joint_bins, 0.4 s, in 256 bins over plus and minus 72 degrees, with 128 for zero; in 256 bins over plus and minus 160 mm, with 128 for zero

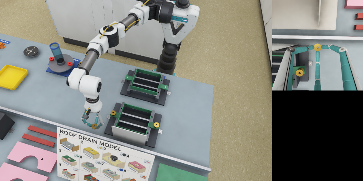R joints 100 26 -85 29 -95 84 -58, 826 -295 919, 19 0 -98, -48 -87 -9, 20, tips 0 -20 199, 18 11 199, -8 5 196. Torso joints 266. Base. Camera 1179 -15 1861, -55 -11 -83, -27 96 5

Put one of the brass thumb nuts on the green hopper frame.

131 155 130 183 132 136 139 7 128 130 127 126 127 127 130 126 127 128 128 128 128
